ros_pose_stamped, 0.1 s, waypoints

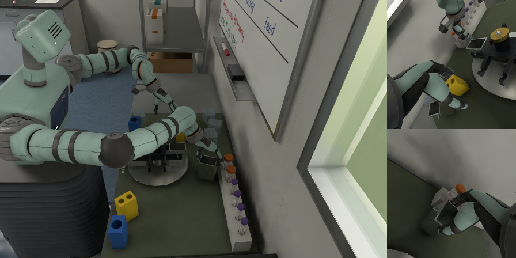R 677 -121 97, 0 0 -100, 94 -34 0, 59, tips 13 5 105, 18 76 106, 3 77 105. L 514 93 161, -1 0 -100, -93 36 0, 72, tips 13 3 104, 18 -82 105, 3 -81 105. Base. Camera 549 -839 801, 7 79 -61, 100 -6 4
right_pose: {position: {x: 0.6773, y: -0.1205, z: 0.0967}, orientation: {x: 0.818, y: 0.576, z: -0.002, w: 0.002}}
right_gripper: {position: 0.0587}
right_thumb: {thumb_x: 0.0126, thumb_y: 0.0052, thumb_z: 0.1046}
right_index: {index_x: 0.0178, index_y: 0.0763, index_z: 0.1057}
right_middle: {middle_x: 0.0034, middle_y: 0.0767, middle_z: 0.1050}
left_pose: {position: {x: 0.5144, y: 0.0933, z: 0.1614}, orientation: {x: 0.568, y: -0.823, z: -0.001, w: 0.002}}
left_gripper: {position: 0.0721}
left_thumb: {thumb_x: 0.0128, thumb_y: 0.0032, thumb_z: 0.1043}
left_index: {index_x: 0.0177, index_y: -0.0819, index_z: 0.1050}
left_middle: {middle_x: 0.0031, middle_y: -0.0812, middle_z: 0.1055}
base: {forward: 0.0000, left: 0.0000, turn_left: 0.000}

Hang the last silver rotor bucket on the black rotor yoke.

right_pose: {position: {x: 0.6767, y: -0.1203, z: 0.0969}, orientation: {x: 0.813, y: 0.582, z: 0.001, w: -0.001}}
right_gripper: {position: 0.0443}
right_thumb: {thumb_x: 0.0138, thumb_y: 0.0259, thumb_z: 0.1025}
right_index: {index_x: 0.0175, index_y: 0.0626, index_z: 0.1058}
right_middle: {middle_x: 0.0034, middle_y: 0.0679, middle_z: 0.1041}
left_pose: {position: {x: 0.5564, y: 0.1512, z: 0.1452}, orientation: {x: 0.503, y: -0.864, z: -0.001, w: -0.001}}
left_gripper: {position: 0.0722}
left_thumb: {thumb_x: 0.0121, thumb_y: 0.0033, thumb_z: 0.1043}
left_index: {index_x: 0.0176, index_y: -0.0821, index_z: 0.1050}
base: {forward: -0.0002, left: 0.0000, turn_left: 0.000}
